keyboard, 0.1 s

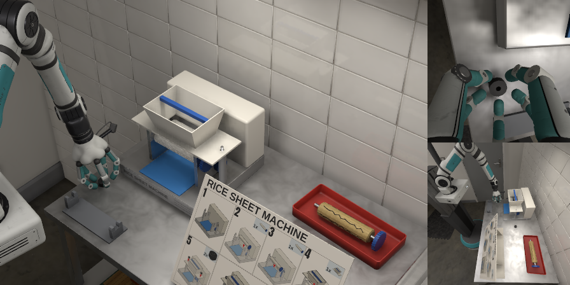R -361 1411 1516, 22 97 -7, -11 -5 -99, 43, tips 0 -30 146, 28 -10 147, 18 24 147, -17 24 146, -28 -9 146. Base. Camera 1438, -2 65 76, 100 3 0

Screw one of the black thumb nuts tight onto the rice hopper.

> f1
